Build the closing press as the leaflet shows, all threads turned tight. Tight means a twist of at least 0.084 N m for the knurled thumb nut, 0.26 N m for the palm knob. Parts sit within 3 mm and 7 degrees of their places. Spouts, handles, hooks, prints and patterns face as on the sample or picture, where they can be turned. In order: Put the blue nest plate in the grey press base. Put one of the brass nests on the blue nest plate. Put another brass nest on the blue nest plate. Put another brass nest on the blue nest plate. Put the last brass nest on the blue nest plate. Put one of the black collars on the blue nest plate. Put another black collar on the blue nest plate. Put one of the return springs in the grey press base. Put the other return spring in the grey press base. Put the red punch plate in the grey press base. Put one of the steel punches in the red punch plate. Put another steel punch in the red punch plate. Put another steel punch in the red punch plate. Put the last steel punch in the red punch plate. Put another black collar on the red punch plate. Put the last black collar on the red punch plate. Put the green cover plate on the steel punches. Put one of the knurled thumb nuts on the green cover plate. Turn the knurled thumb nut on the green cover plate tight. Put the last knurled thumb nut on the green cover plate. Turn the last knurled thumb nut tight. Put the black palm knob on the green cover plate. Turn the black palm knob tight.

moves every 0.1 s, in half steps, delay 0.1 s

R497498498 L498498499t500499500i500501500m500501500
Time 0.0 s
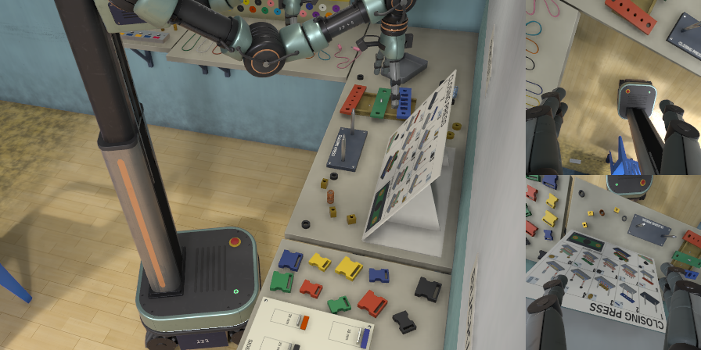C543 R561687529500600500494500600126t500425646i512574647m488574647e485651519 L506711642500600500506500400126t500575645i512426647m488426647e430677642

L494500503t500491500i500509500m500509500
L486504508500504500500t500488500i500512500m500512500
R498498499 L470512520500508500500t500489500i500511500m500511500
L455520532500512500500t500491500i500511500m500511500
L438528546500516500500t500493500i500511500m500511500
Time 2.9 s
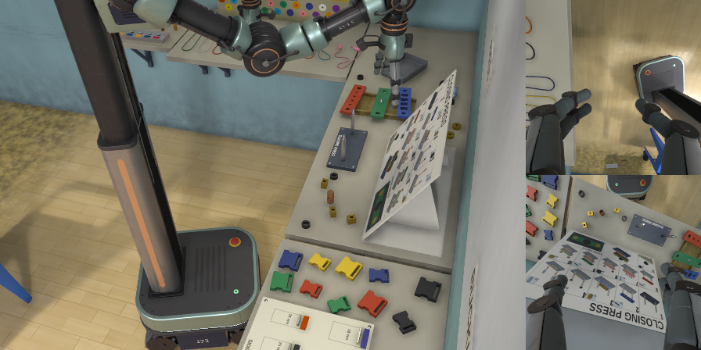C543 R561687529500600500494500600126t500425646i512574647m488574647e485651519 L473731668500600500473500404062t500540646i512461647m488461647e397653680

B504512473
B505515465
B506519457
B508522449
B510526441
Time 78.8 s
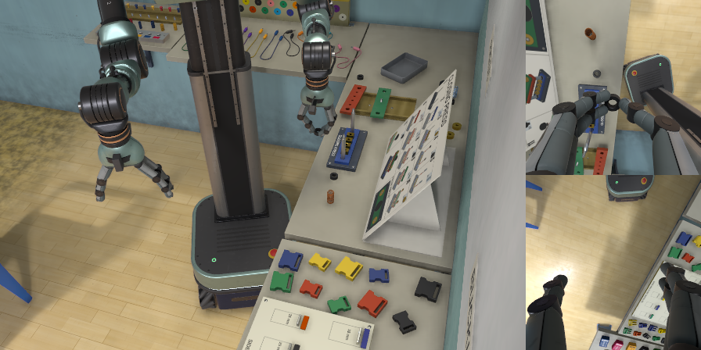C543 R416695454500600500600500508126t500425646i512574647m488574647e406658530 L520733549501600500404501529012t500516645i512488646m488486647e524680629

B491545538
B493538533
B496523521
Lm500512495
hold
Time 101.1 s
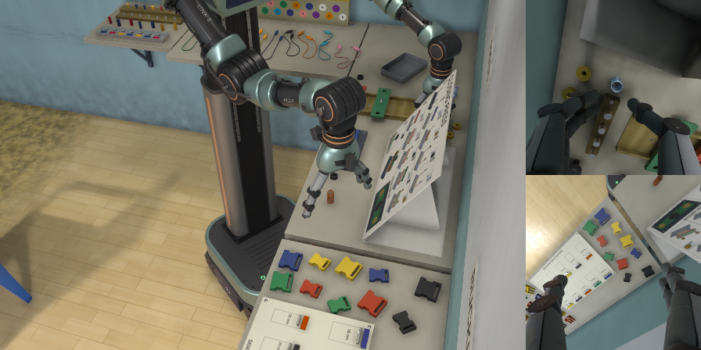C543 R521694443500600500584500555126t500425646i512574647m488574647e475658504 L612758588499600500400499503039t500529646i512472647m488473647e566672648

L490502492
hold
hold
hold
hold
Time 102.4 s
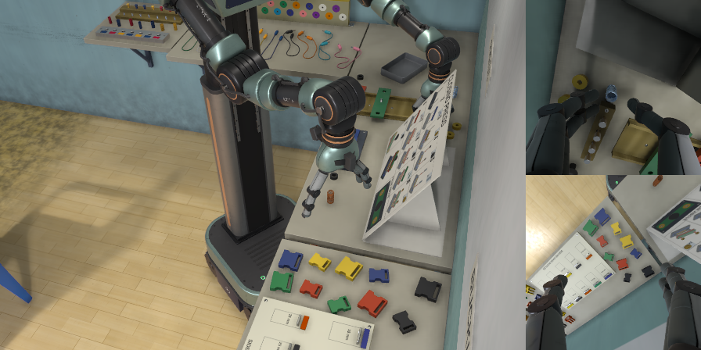C543 R521694443500600500584500555126t500425646i512574647m488574647e475658504 L610758585500600500400500502039t500529646i512472647m488473647e564674645

hold
L496506500t500494500i500505500m500505500
L497516498
L498528499t500494500m500505500
L498534499t500494500i500505500m500505500
L497530501t500494500i500505500m500505500
L497516501t500494500i500505500m500505500
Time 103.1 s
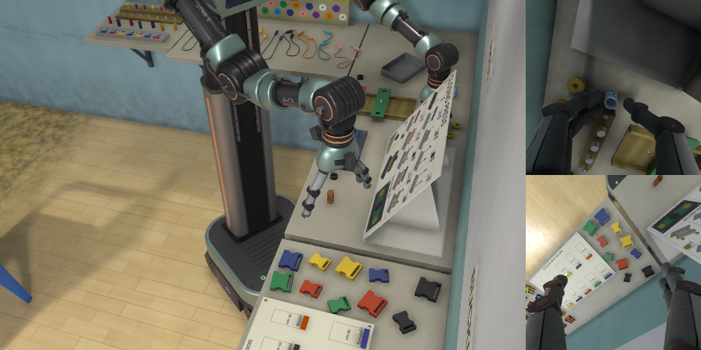C543 R521694443500600500584500555126t500425646i512574647m488574647e475658504 L610764585500600500400500502027t500522646i512477646m488478647e562676642

L497506501t500494500i500505500m500505500
L497500501t500494500i500505500m500505500
Lt500494500i500505500m500505500
Lt500499500i500505500m500501500
L499498502i500505500
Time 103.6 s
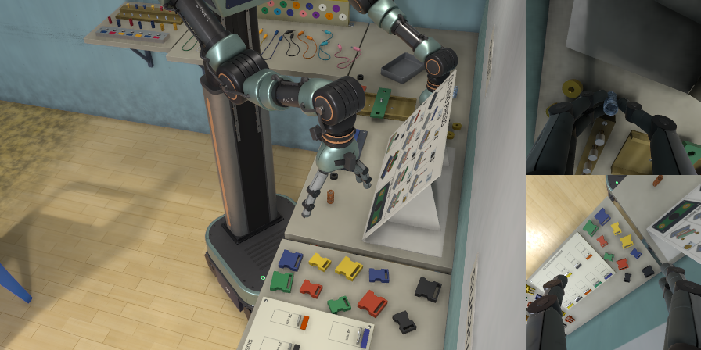C543 R521694443500600500584500555126t500425646i512574647m488574647e475658504 L610767585500600500400500502013t500514646i512484647m488484647e561677640

Lt500495498i500502499m500504498
Lt500490496i500503498m500507497
L497496501t500489496i500503498m500507498
L499486502i500505498m500507498
L503470506m500508498
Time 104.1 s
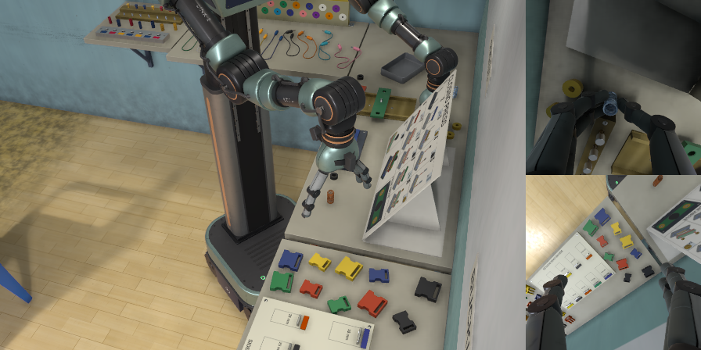C543 R521694443500600500584500555126t500425646i512574647m488574647e475658504 L610766585500600500400500502010t500513646i512486646m488484647e562677641

L520454522m500509497
L530440542500498500500t500492497
L513432560
L480428565500498500500
L437434547500498500500
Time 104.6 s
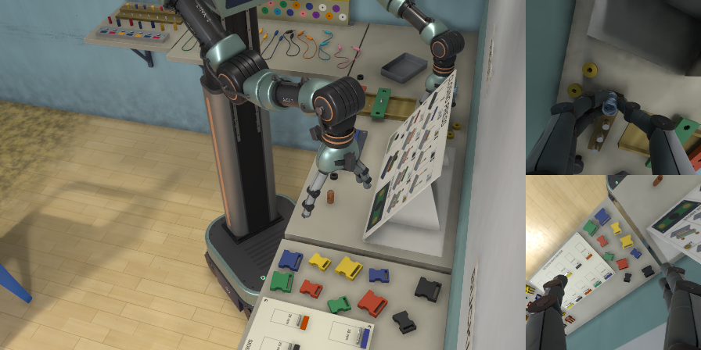C543 R521694443500600500584500555126t500425646i512574647m488574647e475658504 L614755593500600500400500501010t500512646i512486646m488484647e569667652

L408444522t500490496i500506498m500510497
L390452501500498500500i500507497m500511496
L387460490t500489495
L387466481
L393470479499498502500
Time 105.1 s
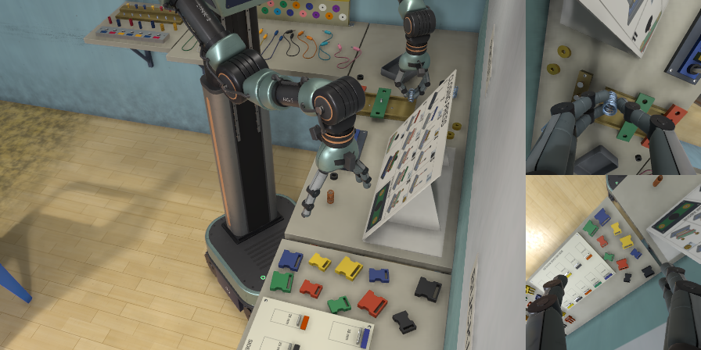C543 R521694443500600500584500555126t500425646i512574647m488574647e474658504 L592741598501600500400501500009t500512646i512487646m488484647e571652668

L392472477t500491496i500505498m500510496
L394474473t500493497i500504499m500509497
L403478474502498501500
L411480476
L421484477
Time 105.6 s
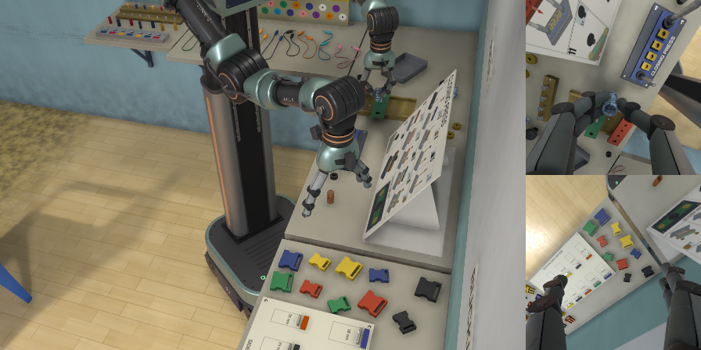C543 R521694444500600500584500555126t500425646i512574647m488574647e475658504 L565734592500600500400500499010t500512645i512486646m488484647e541667667

L428486481
L444490485
L464494491
L481498497
hold
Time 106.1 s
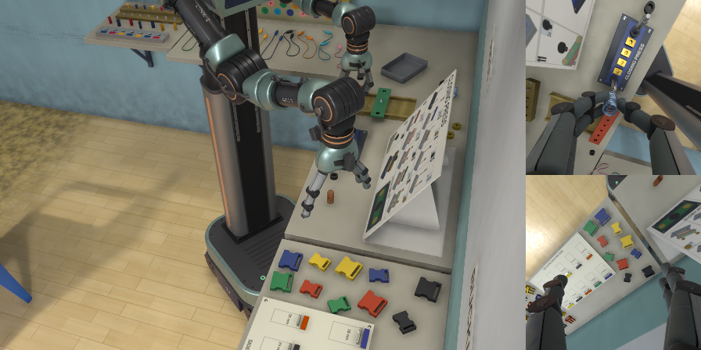C543 R520694443500600500584500555126t500425646i512574647m488574647e475658504 L549731587500600500400500498010t500512645i512486646m488484647e506673654

hold
L499500502
hold
hold
hold
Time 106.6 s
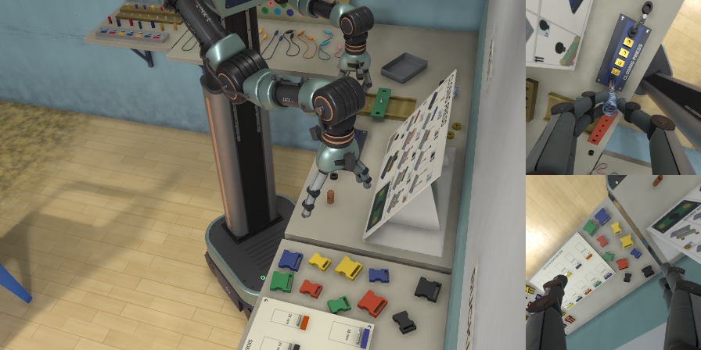C543 R521694443500600500584500555126t500425646i512574647m488574647e475658504 L548731587500600500400500498010t500512645i512486646m488484647e504673653

hold
L499502502
hold
hold
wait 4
L497506501492500498500
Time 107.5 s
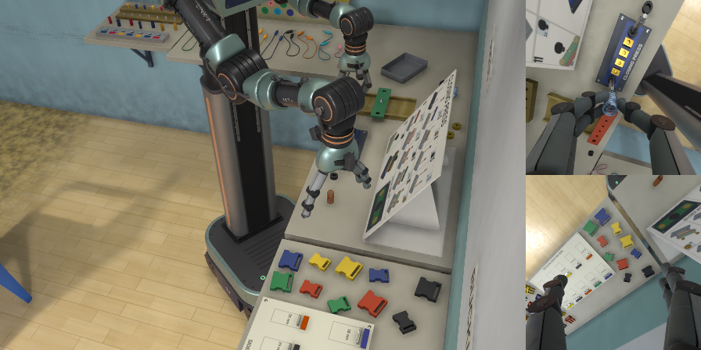C543 R521694443500600500584500555126t500425646i512574647m488574647e475658504 L548732587500600500400500498010t500512645i512486646m488484647e504673653

L497514501486500497500
L498520503482500495500
L498522503484498496500
L498524503490500497500
L497526501
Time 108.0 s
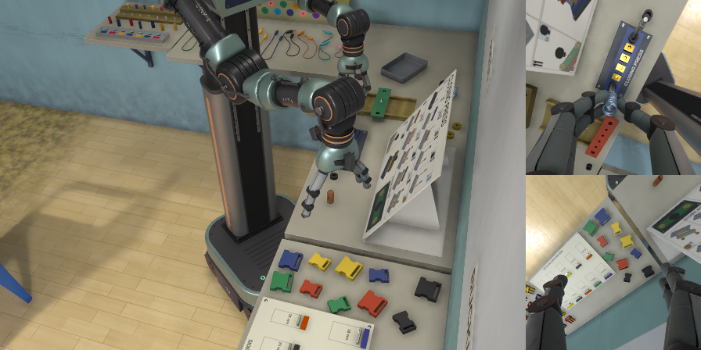C543 R521694443500600500584500555126t500425646i512574647m488574647e475658504 L548736587503599490400502498010t500512645i512486646m488484647e505668660

L498532499498500499500
L497542501
L498562503t500491497i500506498m500510497
L498568503t500490497
L501564498t500489496i500507497m500511496
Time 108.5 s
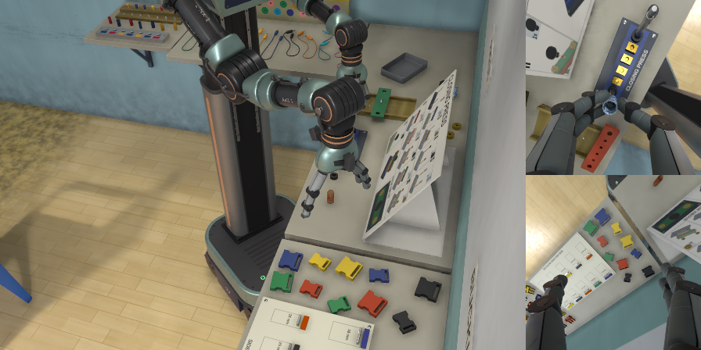C543 R520694443500600500584500555126t500425646i512574647m488574647e475658504 L548746587503599488400503498010t500512645i512486646m488484647e505669659

L498552499
L498534499
L498520499
hold
hold
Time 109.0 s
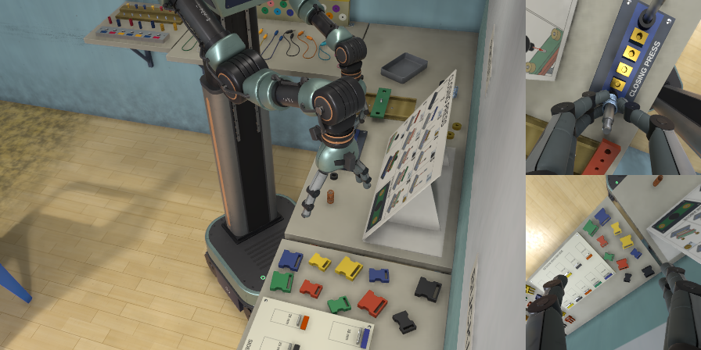C543 R521694443500600500584500555126t500425646i512574647m488574647e475658504 L548758587503599488400503498009t500512646i512487646m488484647e506671656

L498498499
hold
Lt500492497i500504499m500509498
L498496499t500497499i500502499m500503499
Lt500501500i500499500m500499500
Lt500502500i500498500m500498500
L498494499t500503500i500497500m500497500
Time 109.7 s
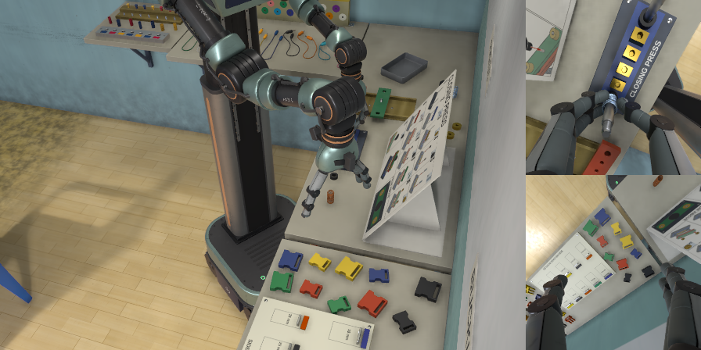C543 R521694443500600500584500555126t500425646i512574647m488574647e475658504 L548758587503599488400503498012t500513646i512486646m488482647e506671656

L498484499t500504500i500496500m500496500
L499468502t500514499i500488500m500488499
L498442503
L503422504m500494499
L529418502500496500500t500505500m500499500
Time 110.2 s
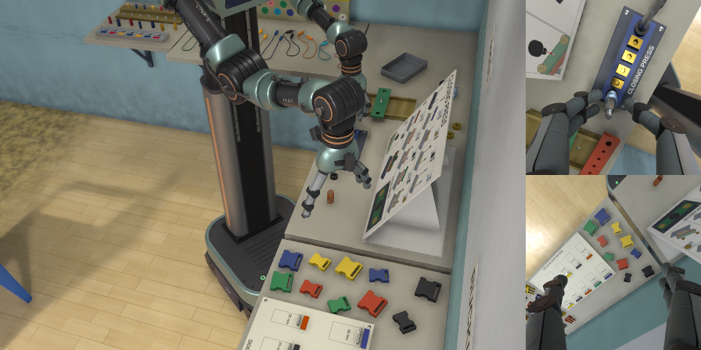C543 R521694443500600500584500555126t500425646i512574647m488574647e475658504 L548750586503599488400503498035t500526645i512475646m488472646e505670658

L558428502502492501500
L578460509502492501500
L586486518502494501500
L587504528502494501500
L591508534500494500500
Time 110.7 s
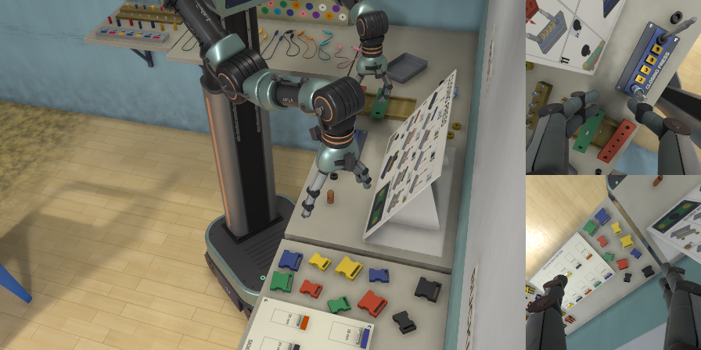C543 R521694443500600500584500555126t500425646i512574647m488574647e475658504 L565738589503599489400503492039t500529645i512473646m488472647e533667668

L594514541500492500500
L596516546502492501500
L596518549502492501500
L598520554500494500500
L595520555500494500500
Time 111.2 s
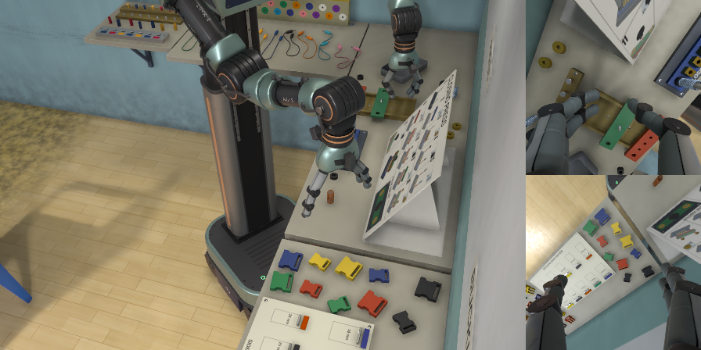C543 R521694444500600500584500555126t500425646i512574647m488574647e475658504 L590743600503600490401501485039t500529645i512473646m488472647e571646673

L592522558503492499500
L589522558503492499500
L590522561500492500500
L588522560500492500500
L589524563502492501500
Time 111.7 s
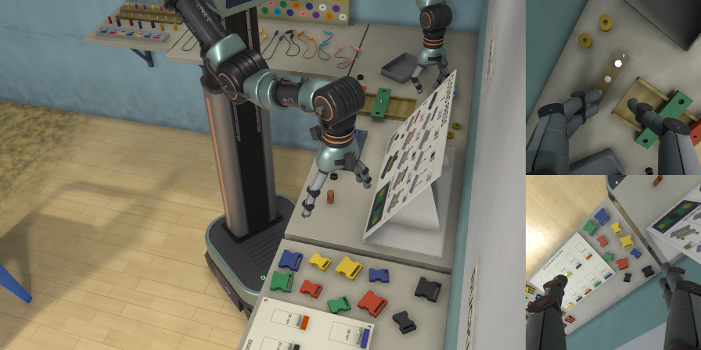C543 R521694443500600500584500555126t500425646i512574647m488574647e474658504 L615749615502600491402500478039t500529645i512473646m488472647e583636669

L586524564502492501500
L578522561501494498500
L569522557501494498500
L556520547503494499500
L541516537
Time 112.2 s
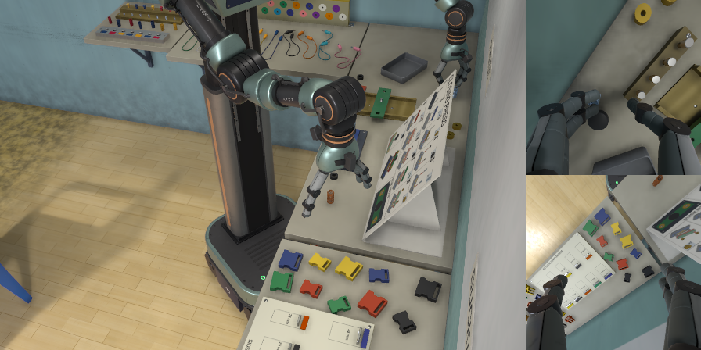C543 R521694444500600500584500555126t500425646i512574647m488574647e474658504 L637756630502600492404500472039t500529645i512473646m488472647e581645665

L524510523501498498500
L511506513
L503502506
hold
hold
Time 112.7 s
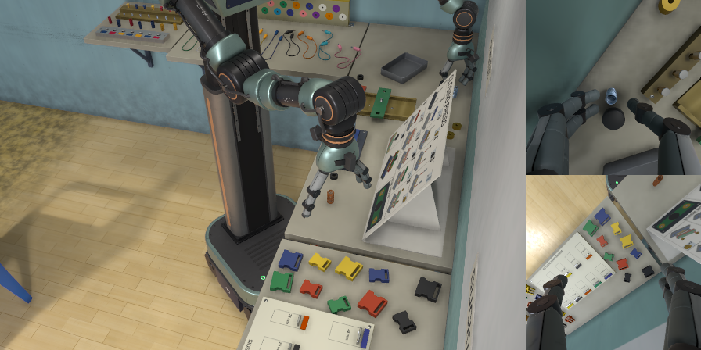C543 R521694443500600500584500555126t500425646i512574647m488574647e474658504 L642759635502600493404500471039t500529645i512473646m488472647e581651660

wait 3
L497496501
hold
hold
L497496501
hold
hold
L497506501t500496500i500503500m500504500
L499516502t500495500i500504500m500505500
L497528501
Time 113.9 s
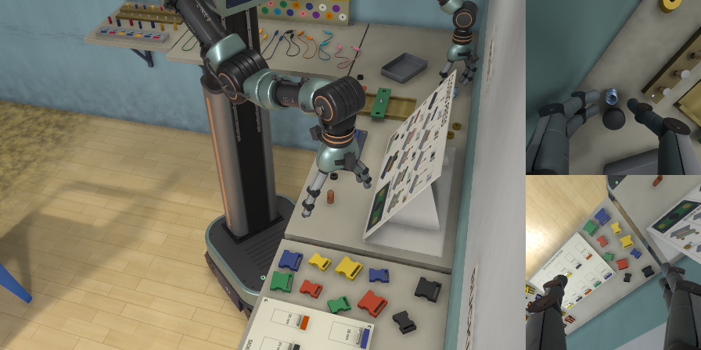C543 R521694444500600500584500555126t500425646i512574647m488574647e474658504 L642759635502600493404500471036t500527645i512474646m488474647e581651660

L497534501t500495500i500504500m500505500
L496530500t500495500i500504500m500505500
L496516500t500495500i500504500m500505500
L497506501t500495500i500504500m500505500
Lt500495500i500504500m500505500
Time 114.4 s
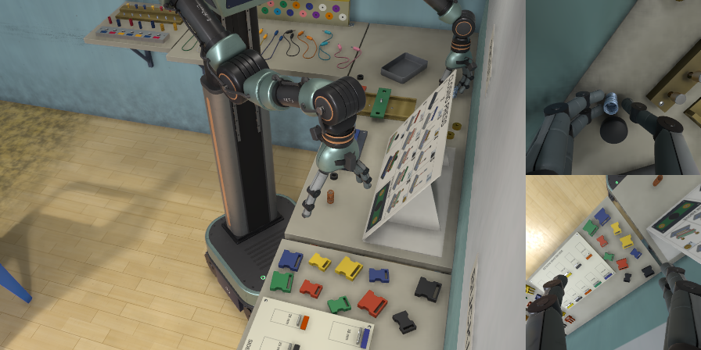C543 R521694443500600500584500555126t500425646i512574647m488574647e475658504 L642766635502600493404500471022t500520645i512480646m488481647e579658654

Lt500495500i500504500m500505500
Lt500495500i500504500m500505500
Lt500495500i500504500m500505500
Lt500501500i500504500m500501500
Lt500501500i500504501
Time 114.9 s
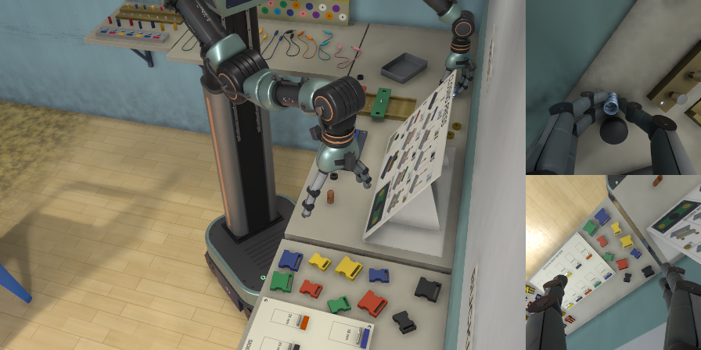C543 R521694444500600500584500555126t500425646i512574647m488574647e474658504 L642767635502600493404500471011t500514646i512485646m488485647e579659653

L497494501i500504500m500500499
L497484501i500505500
L495474497t500496499i500502499m500503499
L479462479t500492497i500503498m500506498
L459452459t500490496i500504497m500507498
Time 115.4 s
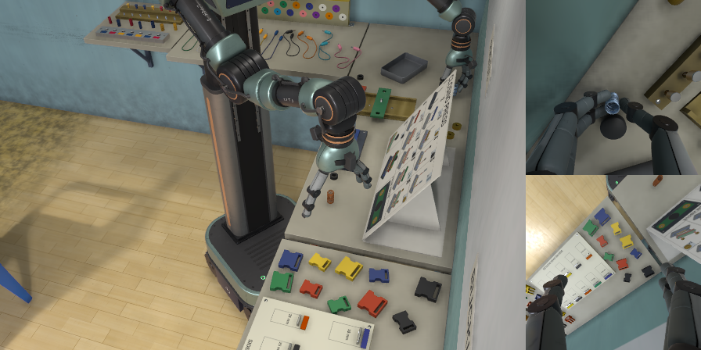C543 R521694443500600500584500555126t500425646i512574647m488574647e475658504 L641763634503600493404500471011t500515646i512488647m488486646e579656656

L442450440t500492497i500505498
L432452428i500506498
L430454425t500492497i500507498m500507498
L430452425499498502500t500493497i500506498m500506498
L432450428
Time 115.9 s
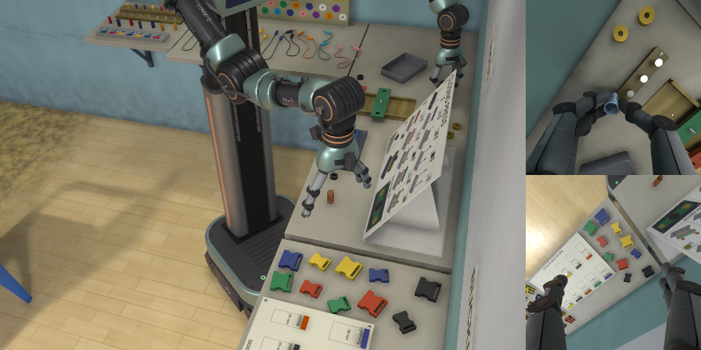C543 R521694443500600500584500555126t500425646i512574647m488574647e474658504 L626751617503600493404501471009t500514645i512488646m488487646e581644666

L434446429t500491497i500507498m500507498
L436444430t500492497i500506498m500506498
L436442430t500493497i500505498
L438440434
L445444442i500506498
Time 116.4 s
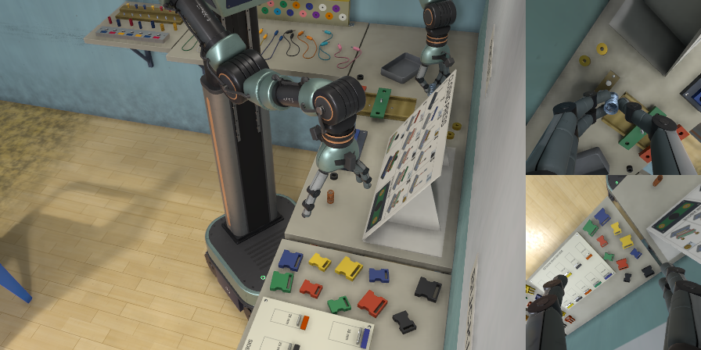C543 R521694443500600500584500555126t500425646i512574647m488574647e475658504 L609738599502600493405500470009t500514645i512488646m488487646e585637666

L455452452
L463462464
L473476474
L481488485
L492494493
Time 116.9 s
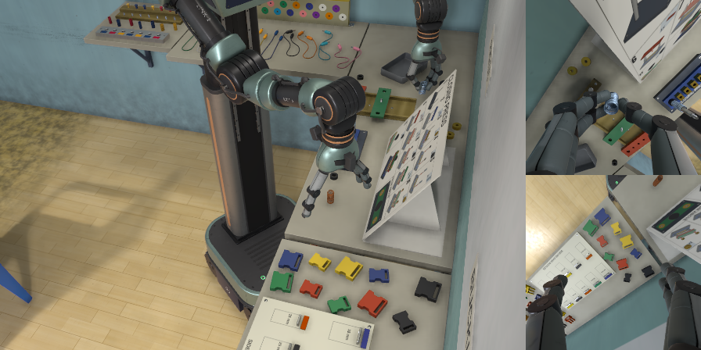C543 R521694443500600500584500555126t500425646i512574647m488574647e475658504 L600728588502600493405500470009t500514645i512488646m488487646e585639665

L496496500
L497498501
hold
B499500499
B492497495
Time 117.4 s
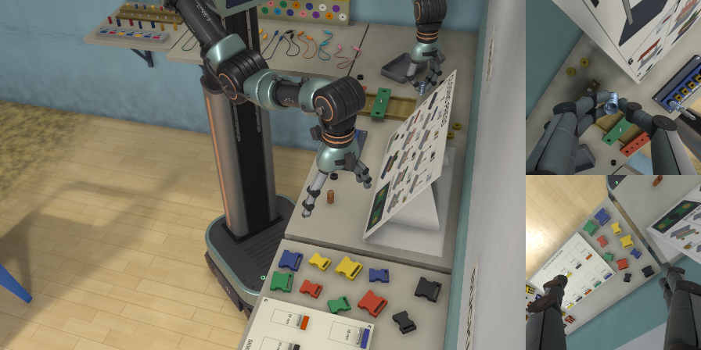C543 R521694444500600500584500555126t500425646i512574647m488574647e475658504 L600728588502600493405500470009t500514645i512488646m488487646e584642665

B478492488
B462487480
B451484474
B447483471
B449483472
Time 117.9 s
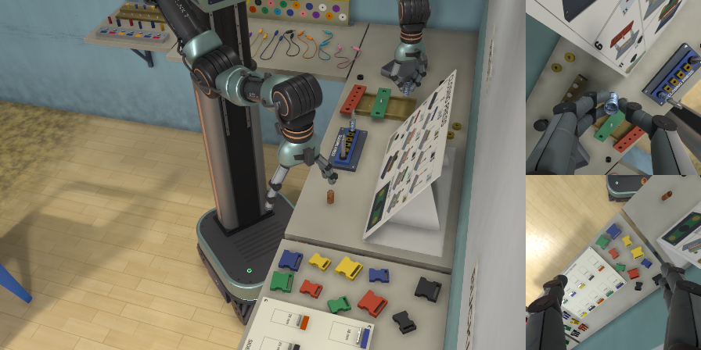C543 R498694451500600500587500549126t500425646i512574647m488574647e458659514 L585728590501600493403500476009t500514645i512488647m488487646e577640668

B458487477
B472491484
B488496492
hold
hold
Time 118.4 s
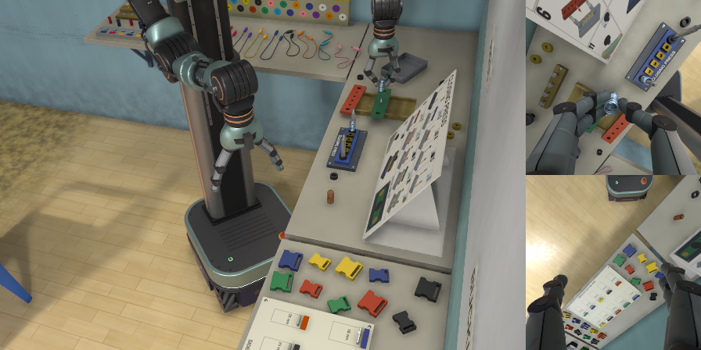C543 R475693462500600499590500544126t500425646i512574647m488574647e437658527 L571728595502600492402500482009t500514645i512488647m488487646e565642673

hold
hold
hold
Lt500494498m500507497
hold
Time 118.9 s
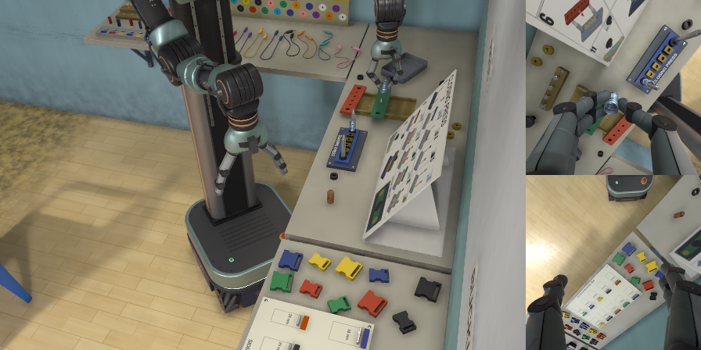C543 R476694461500600500590500544126t500425646i512574647m488574647e438659527 L572728594501600493402500482009t500514645i512488647m488487646e566641672

hold
hold
hold
L490496494
L476496485
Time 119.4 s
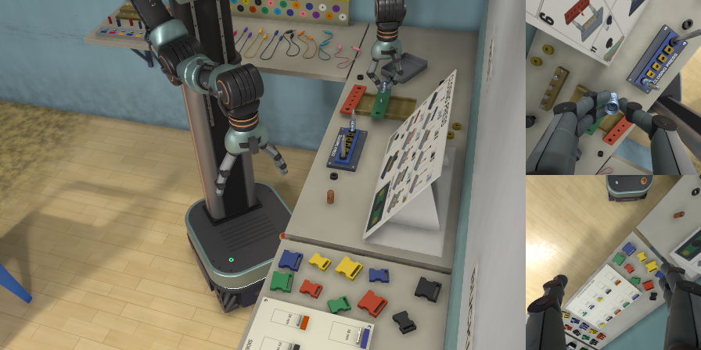C543 R477694460500600500590500544126t500425646i512574647m488574647e438658526 L572728593501600493402500482009t500514645i512489646m488488646e566642672

L462496465
L448498446
L438498431
L433500426
L430500425
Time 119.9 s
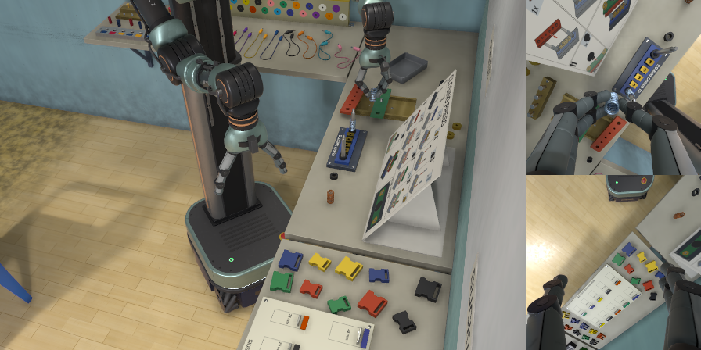C543 R476694461500600500590500544126t500425646i512574647m488574647e438658527 L561728581501600493402500482009t500514645i512489646m488488646e547667666

L426500423501498498500
L427502425
L431504430
L443506441
L455506452
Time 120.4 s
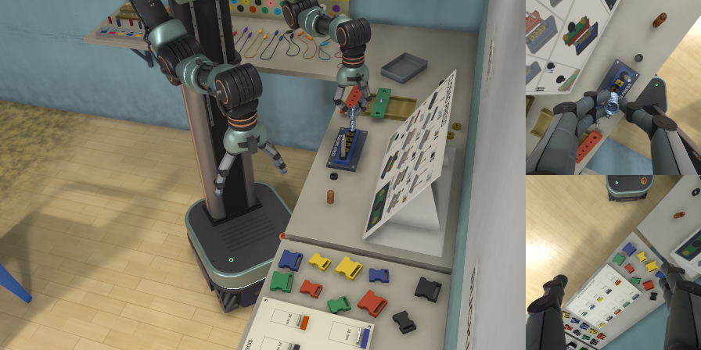C543 R476694460500600500590500544126t500425646i512574647m488574647e438658527 L543729562502600493402500481009t500514645i512489646m488488646e513687639

L471508470
L484510484
L493506496
L497502501
hold
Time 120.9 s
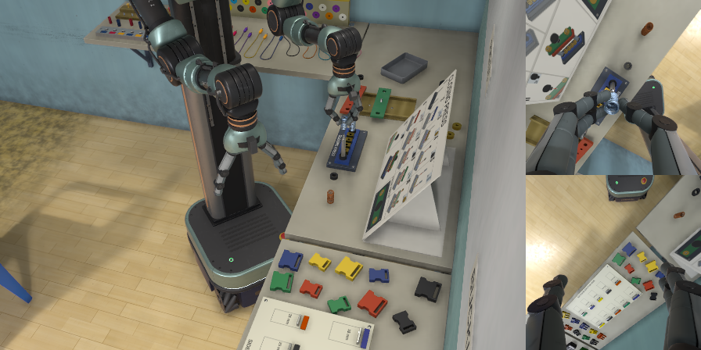C543 R476694460500600500590500544126t500425646i512574647m488574647e438658527 L538731556502600493402501481009t500514645i512489646m488488646e501687629

hold
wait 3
L501498503
hold
hold
hold
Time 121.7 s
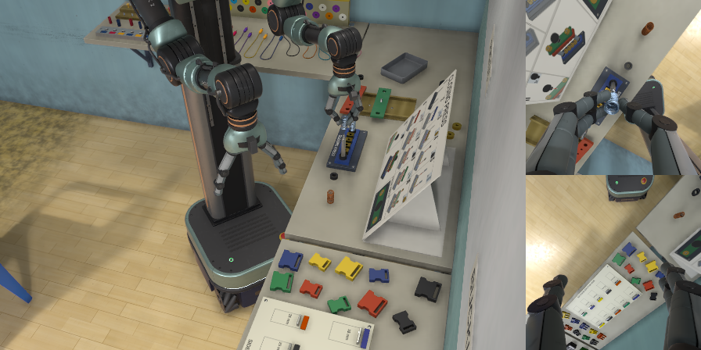C543 R476694460500600500590500544126t500425646i512574647m488574647e438658527 L538732556502600493402501481009t500514645i512489646m488488646e501687630

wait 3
L497506501498500499500
L496514503497500498500
L496522503497500498500
L498524503497500496500
L499524502
L499526502
